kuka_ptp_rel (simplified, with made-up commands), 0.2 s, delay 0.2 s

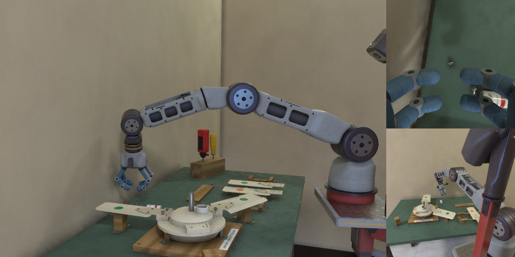R joints -9 63 45 -13 72 -167, 1063 70 872, 3 -21 -98, -100 0 -3, 21, tips 18 -19 131, 18 19 131, -18 19 131, -18 -19 131. Torso joints 365. Base. Camera 702 1385 1264, 11 -99 -13, -99 -11 0

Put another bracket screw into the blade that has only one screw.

PTP_REL {A1 0.94, A2 0.68, A3 2.04, A4 -0.40, A5 -3.53, A6 0.45}
GRIP(21.3)
